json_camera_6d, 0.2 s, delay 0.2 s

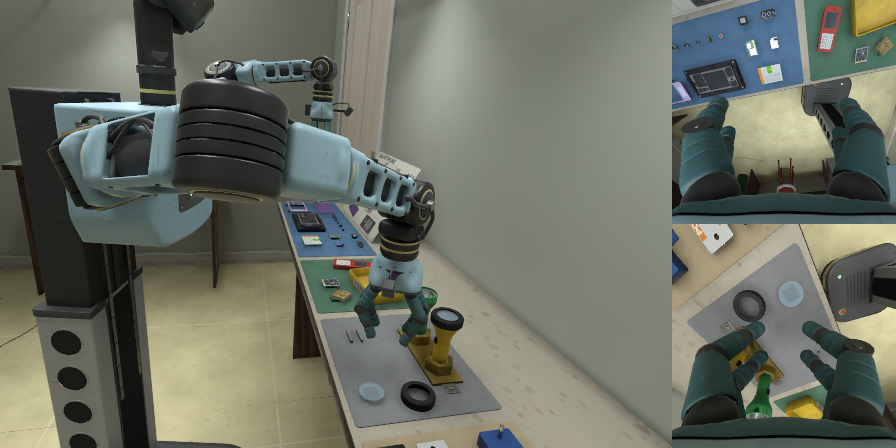R 89 173 639, -6 95 32, -96 -15 26, 38, tips 19 -27 131, 19 27 131, -19 27 131, -19 -27 131. L -49 -228 1153, -7 95 31, 2 31 -95, 112, tips 19 66 131, 19 -66 131, -19 -66 131, -19 66 131. Base. Camera 467, 7 -95 -31
{"right": {"position": [0.089, 0.173, 0.639], "rotation": [-0.289, 0.285, -0.914, -0.955, -0.150, 0.255], "gripper": 0.038, "thumb": [0.019, -0.027, 0.131], "index": [0.019, 0.027, 0.131], "middle": [-0.019, 0.027, 0.131], "ring": [-0.019, -0.027, 0.131]}, "left": {"position": [-0.049, -0.228, 1.153], "rotation": [0.997, 0.065, 0.039, 0.017, 0.308, -0.951], "gripper": 0.112, "thumb": [0.019, 0.066, 0.131], "index": [0.019, -0.066, 0.131], "middle": [-0.019, -0.066, 0.131], "ring": [-0.019, 0.066, 0.131]}, "base": [0.000, 0.000, 0.000]}

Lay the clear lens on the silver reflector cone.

{"right": {"position": [0.063, 0.241, 0.628], "rotation": [-0.272, 0.286, -0.919, -0.959, -0.154, 0.237], "gripper": 0.038, "thumb": [0.019, -0.027, 0.131], "index": [0.019, 0.027, 0.131], "middle": [-0.019, 0.027, 0.131], "ring": [-0.019, -0.027, 0.131]}, "left": {"position": [-0.049, -0.228, 1.152], "rotation": [0.997, 0.064, 0.039, 0.017, 0.310, -0.951], "gripper": 0.112, "thumb": [0.019, 0.066, 0.131], "index": [0.019, -0.066, 0.131], "middle": [-0.019, -0.066, 0.131], "ring": [-0.019, 0.066, 0.131]}, "base": [0.000, 0.000, 0.000]}
